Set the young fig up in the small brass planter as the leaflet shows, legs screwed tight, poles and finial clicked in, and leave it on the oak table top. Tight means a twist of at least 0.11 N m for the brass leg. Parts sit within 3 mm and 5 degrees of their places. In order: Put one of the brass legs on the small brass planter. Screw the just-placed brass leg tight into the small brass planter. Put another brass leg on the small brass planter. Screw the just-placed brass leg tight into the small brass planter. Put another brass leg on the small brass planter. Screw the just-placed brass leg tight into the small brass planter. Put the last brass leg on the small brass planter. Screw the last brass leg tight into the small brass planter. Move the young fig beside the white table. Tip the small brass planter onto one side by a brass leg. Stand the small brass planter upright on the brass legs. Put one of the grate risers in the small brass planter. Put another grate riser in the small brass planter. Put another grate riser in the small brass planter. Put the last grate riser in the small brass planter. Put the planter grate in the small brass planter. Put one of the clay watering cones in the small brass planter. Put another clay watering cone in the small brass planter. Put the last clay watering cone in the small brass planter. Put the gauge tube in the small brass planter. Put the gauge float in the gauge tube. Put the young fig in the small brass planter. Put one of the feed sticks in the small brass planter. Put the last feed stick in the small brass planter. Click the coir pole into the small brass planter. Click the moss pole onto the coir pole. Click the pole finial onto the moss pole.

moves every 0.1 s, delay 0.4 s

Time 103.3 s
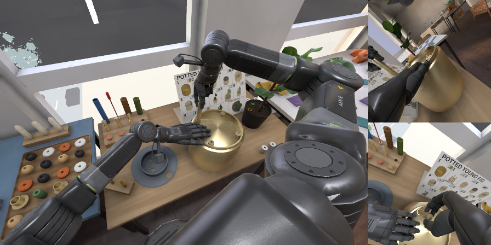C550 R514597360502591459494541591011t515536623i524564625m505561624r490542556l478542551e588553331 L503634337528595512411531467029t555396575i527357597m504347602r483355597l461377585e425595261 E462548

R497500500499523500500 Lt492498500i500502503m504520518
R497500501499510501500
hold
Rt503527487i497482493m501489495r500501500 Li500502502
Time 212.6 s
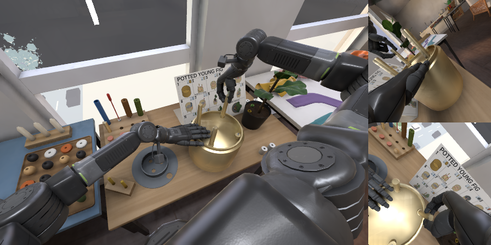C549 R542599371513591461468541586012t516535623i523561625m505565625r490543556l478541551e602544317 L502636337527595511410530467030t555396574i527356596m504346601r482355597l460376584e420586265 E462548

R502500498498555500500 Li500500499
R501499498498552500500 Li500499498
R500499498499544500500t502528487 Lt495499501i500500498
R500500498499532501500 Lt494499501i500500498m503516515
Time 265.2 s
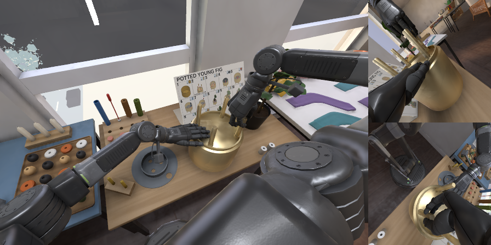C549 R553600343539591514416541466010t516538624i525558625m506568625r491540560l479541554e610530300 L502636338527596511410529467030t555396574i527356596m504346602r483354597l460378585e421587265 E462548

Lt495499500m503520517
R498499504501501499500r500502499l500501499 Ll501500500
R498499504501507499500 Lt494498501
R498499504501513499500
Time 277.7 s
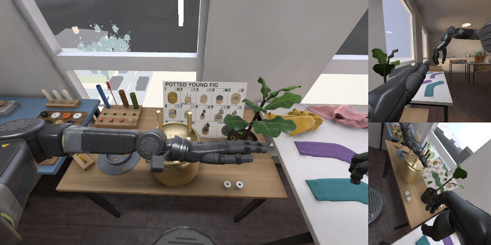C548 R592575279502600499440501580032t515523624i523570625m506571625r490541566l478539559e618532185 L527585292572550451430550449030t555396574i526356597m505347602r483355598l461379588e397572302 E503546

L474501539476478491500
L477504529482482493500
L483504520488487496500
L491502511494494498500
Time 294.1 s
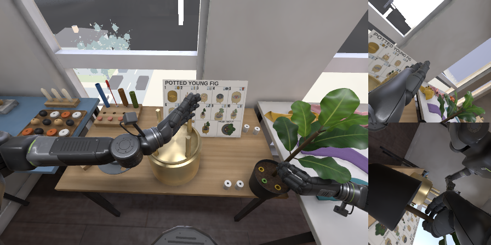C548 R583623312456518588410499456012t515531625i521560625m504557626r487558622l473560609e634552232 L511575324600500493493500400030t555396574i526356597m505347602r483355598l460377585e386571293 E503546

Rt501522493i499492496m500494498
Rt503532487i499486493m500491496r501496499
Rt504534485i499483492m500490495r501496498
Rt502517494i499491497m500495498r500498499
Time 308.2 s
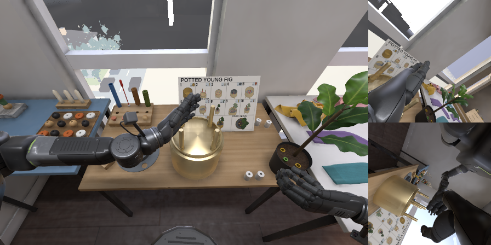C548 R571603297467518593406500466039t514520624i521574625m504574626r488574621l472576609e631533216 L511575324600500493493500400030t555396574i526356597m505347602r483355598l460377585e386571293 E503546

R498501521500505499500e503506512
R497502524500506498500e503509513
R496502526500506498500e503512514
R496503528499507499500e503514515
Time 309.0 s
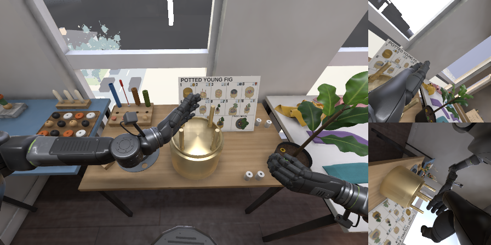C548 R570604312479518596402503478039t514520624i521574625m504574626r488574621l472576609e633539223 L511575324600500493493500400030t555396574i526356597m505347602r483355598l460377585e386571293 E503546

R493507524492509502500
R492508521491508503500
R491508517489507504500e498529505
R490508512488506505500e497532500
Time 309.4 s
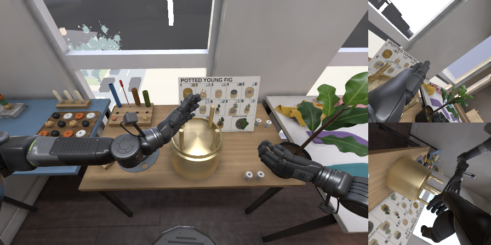C548 R568607324491524597400502491039t514520624i521574625m504574626r488574621l472576609e634548229 L511575325600500493493500400030t555396574i526356597m505347602r483355598l460377585e386571293 E503546

R491509506486505506500e496535496
R491506502486503508500e494533493
R493504497487501509500e493529490
R493503492487499511500e491530486
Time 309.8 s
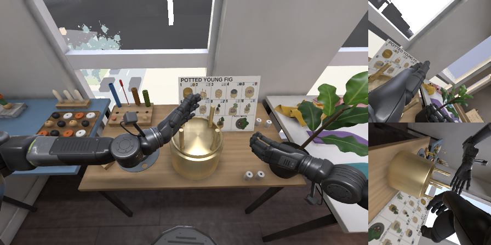C548 R566610330499536593400497500039t514520624i521574625m504574626r488574621l472576609e634556231 L511575324600500493493500400030t555396574i526356597m505347602r483355598l460377585e386571293 E503546

R494501488488498512500e489530482
R496498484489497512500e488527479
R499493481491496513500e487524475
R502490479493495514500
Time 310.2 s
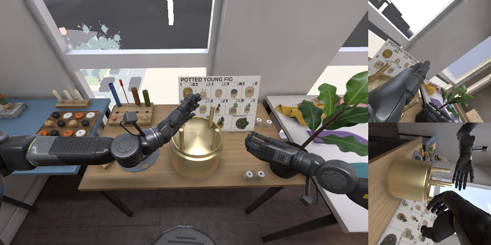C548 R562614329495555583401483505039t514520624i521574625m504574626r488574621l472576609e630573227 L511575324600500493493500400030t555396574i526356597m505347602r483355598l460377585e386571293 E503546

R505487478496496514500
R508484478498496513500
R511482477500496512500e487510472
R513480477501497512500e488506473
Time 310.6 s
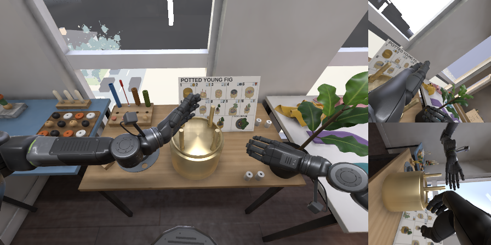C548 R561614323481563575405468503039t514520624i521574625m504574626r488574621l472576609e626582220 L511575324600500493493500400030t555396574i526356597m505347602r483355598l460377585e386571293 E503546

R514480478503498511500e488503474
R514480479504498509500e488502476
R514481480505498508500e488501478
R513483482505499507500e489500480
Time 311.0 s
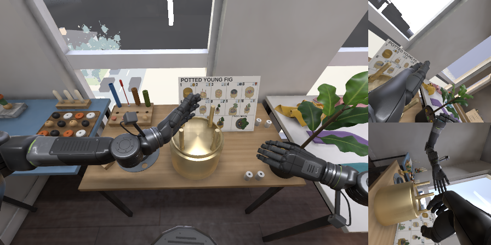C548 R565605311463559572414449498039t514520624i521574625m504574626r488574621l472576609e619588204 L511575324600500493493500400030t555396574i526356597m505347602r483355598l460377585e386571293 E503546

R511484484504499505500e491499483
R509486487504500504500e493498486
R508489489503500503500e495498489
R505492492502500502500e496499492
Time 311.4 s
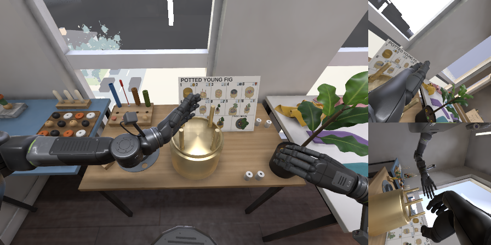C548 R571597302455548575421439492039t514520624i521574625m504574626r488574621l472576609e614589195 L511575325600500493493500400030t555396574i526356597m505347602r483355598l460377585e386571293 E503546

R503495496501500501500e497500496
Re499500499
hold
hold
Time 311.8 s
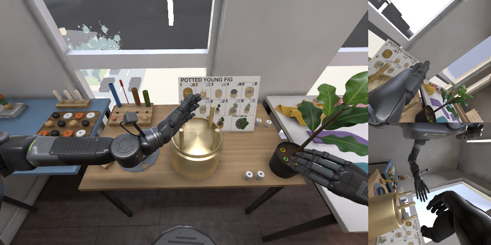C548 R575592297453543577424436489039t514520624i521574625m504574626r488574621l472576609e611588190 L511575324600500493493500400030t555396574i526356597m505347602r483355598l460377585e386571294 E503546

hold
L504498503
L512498506500499500500
L525499511500498500500
L537500515500497500500
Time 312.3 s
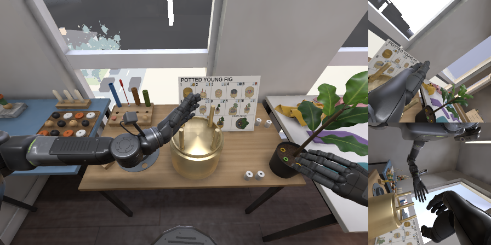C548 R575592297453542577424435489039t514520624i521574625m504574626r488574621l472576609e611588189 L511575324600500493493500400030t555396574i526356597m505347602r483355598l460377585e386571294 E503546

L543500516500497500500
L542500514499497500500
L531500510499497500500
L518500505
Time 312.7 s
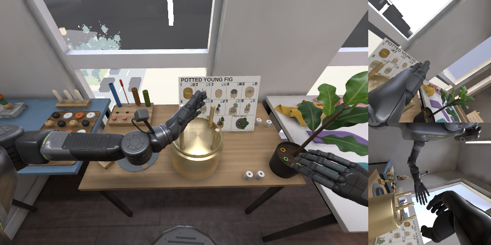C548 R575592297453542577424436489039t514520624i521574625m504574626r488574621l472576609e611588189 L521575328600500496496501400030t555396574i526356597m505347602r483355598l460377585e396572301 E503546

L507500502
hold
hold
hold
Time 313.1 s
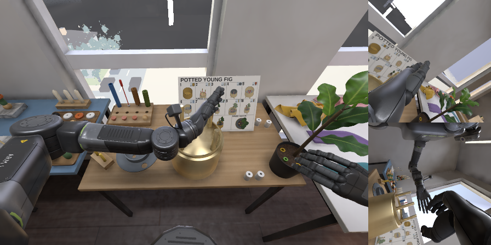C548 R575592297453542577424435489039t514520624i521574625m504574626r488574621l472576609e610588189 L535575332600500499499500400030t555396574i526356597m505347602r483355598l460377585e410573308 E503546

hold
Li500503503m500500501
Lt502501501i499518513m500510509r500504504l500501501
Lt506504502i498541515m500535518r501521514l502510508
Lt508506503i497549506m500554511r503545515l505529514
Lt507506504i498539495m500551500r503552504l506540506
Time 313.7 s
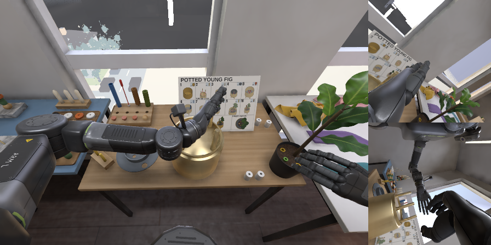C548 R575592297453542577424435489039t514520624i521574625m504574626r488574621l472576609e611588189 L535575333600500499499500400030t555396574i526357597m505347602r483355598l460377585e411573309 E503546

Li499519494r502539494l505535498
Li500507497r501520493l503523493
Lt500501501i500503498m500505497l501512496
Lr500503499
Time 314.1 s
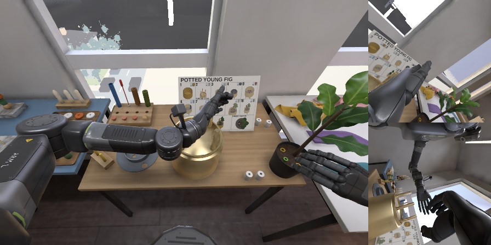C548 R575592297453542577424436489039t514520624i521574625m504574626r488574621l472576609e611588189 L536575333600500499499500400000t562401577i524406611m505395618r485392614l464399598e411573309 E503546

L498504501i499514492m500517490r501514492l502512493
L498512501r501514492
L499520501i500512492m500513491r501512491l501510493
L499526500i500510491m500511490r500510490l501508492
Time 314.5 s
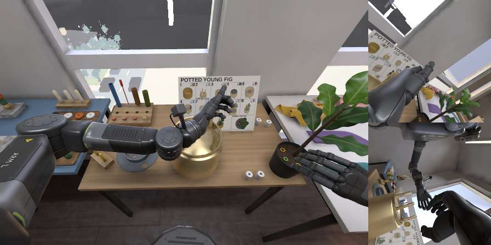C548 R575592297453542577424436489039t514520624i521574625m504574626r488574621l472576609e611588189 L535575333600500499499500400000t564404580i523419605m505415612r487421606l468431591e411573309 E503546

L499530499i500509491m500510490r500509490l501507491
L499530499501500500500i500508490m500509489r500508489l501505491
L499532499i500506490m500507489r500506489l498500500
L498531497499500500500i500506490m501506488r501506489
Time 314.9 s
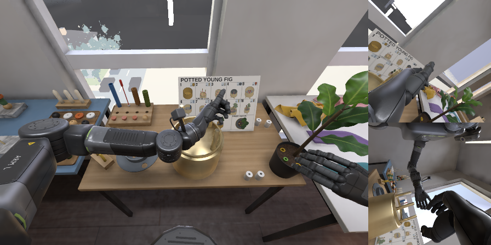C548 R575592297453542577424436489039t514520624i521574625m504574626r488574621l472576609e611588189 L535581333600500499499500400000t564404580i523434596m505432601r488437596l470443583e411579306 E503546

L499525496i500506489m500506488r500507489
L500518496i500506489m500506488r500501500l499500501
L500515496i500502497m500502497r500501500l500501499
L500513495t499500500r500500499
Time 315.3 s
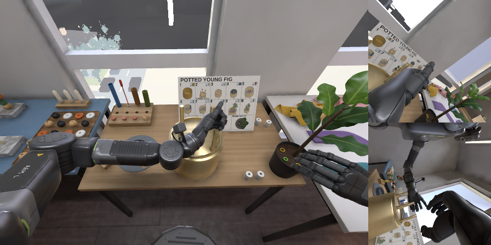C548 R575592297453542577424435489039t514520624i521574625m504574626r488574621l472576609e610588189 L535593332600500499499501400000t564404580i522445582m505444586r488447581l471447578e411588302 E503546

L500511495t498499500i500500499m500500499r500500499e504506497
L502510494t499499500i500500499m500500499r500500499l500501498
L503510494t500500501m500500498r500501498
L503509494t499500500i500500498m500500498l500501498
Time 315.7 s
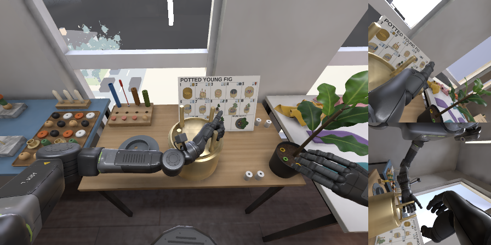C548 R575592297453542577424435489039t514520624i521574625m504574626r488574621l472576609e610588189 L536601331600501499499500400000t564404580i522450574m505450575r488450578l470447579e412593299 E503546

Ll500501498
Li500501497m500501497r500501498
hold
Lr500501498l500501499
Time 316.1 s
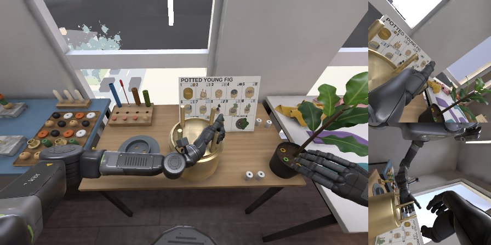C548 R575592297453542577424436489039t514520624i521574625m504574626r488574621l472576609e611588189 L537602330600501499499501400000t567406579i523449574m505449575r488450576l470448577e414593300 E503546

Lm500501497r500501498
Ll500501499
Lr500501498
Ll500501499
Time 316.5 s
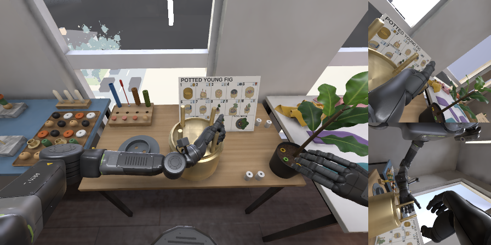C548 R575592297453542577424436489039t514520624i521574625m504574626r488574621l472576609e611588189 L538602330600502498498501400000t567406578i523449574m505450574r488452575l470449575e414592300 E503546

Lr500501498
hold
Ll500501499
Lr500501497
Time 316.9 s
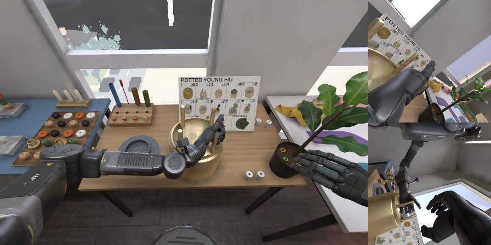C548 R575592297453542577424436489039t514520624i521574625m504574626r488574621l472576609e611588189 L538602330600501498498501400000t567406578i523449573m505450574r488452574l470450574e414593300 E503546

hold
Ll500501499
hold
hold
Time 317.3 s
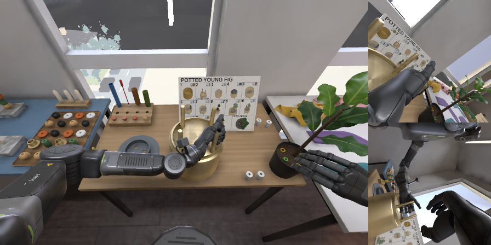C548 R575592297453542577424436489039t514520624i521574625m504574626r488574621l472576609e611588189 L538602330600501498498501400000t567406578i523449573m505450574r488453574l471451574e414593300 E503546

L500505496498499499500
L499502498497499498500l500501499
L497495500495499495500i500501497
L495488502493499493500
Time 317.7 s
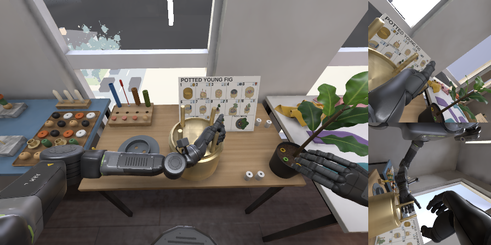C548 R575592297453542577424436489039t514520624i521574625m504574626r488574621l472576609e611588189 L538602330600501498498501400000t568406578i523449573m505450574r488453574l471451573e414593300 E503546

L491479506492499492500m500500497l500501499
L487473510490499490500m500500497r500500498l500501499
L485469513488499488500t496498500i500500497r500500498
L485467513486499487500t493497499m500500497l500501499
